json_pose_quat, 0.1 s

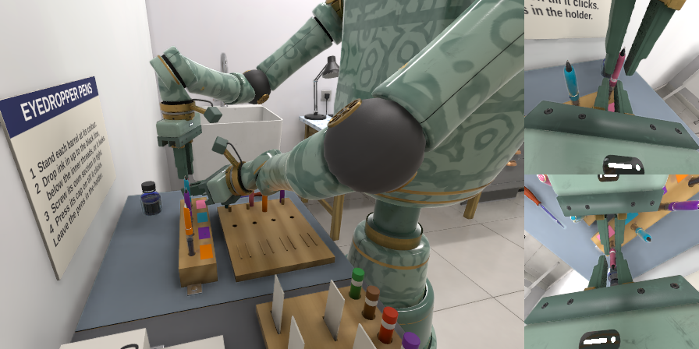R 470 -119 125, 0 -1 -100, 43 90 -1, 17. L 465 -114 82, 76 -55 -34, -58 -81 1, 11. Base. Camera 451 496 367, -23 -89 -39, -97 25 0
{"right": {"position": [0.470, -0.119, 0.125], "rotation": [0.002, -0.221, -0.975, 0.003], "gripper": 0.017}, "left": {"position": [0.465, -0.114, 0.082], "rotation": [0.180, 0.781, -0.249, 0.544], "gripper": 0.011}, "base": [0.000, 0.000, 0.000]}

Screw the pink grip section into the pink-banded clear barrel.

{"right": {"position": [0.472, -0.120, 0.125], "rotation": [0.001, 0.034, -0.999, -0.001]}, "left": {"position": [0.467, -0.114, 0.080], "rotation": [0.180, 0.781, -0.248, 0.544], "gripper": 0.000}}
